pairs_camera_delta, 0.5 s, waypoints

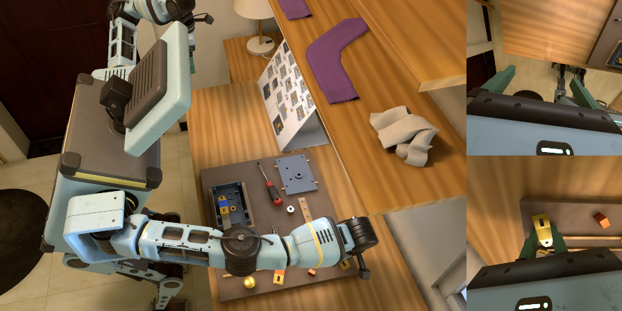R 323 304 1155, 0 50 86, -90 38 -22, 28. L -148 -338 1352, 7 63 78, 13 77 -63, 110. Base. Camera 1152, -7 -63 -78

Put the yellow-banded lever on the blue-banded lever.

R: position x=-7 y=-22 z=-22 rotation rx=-0.2 ry=+0.2 rz=+0.2 grip=-6
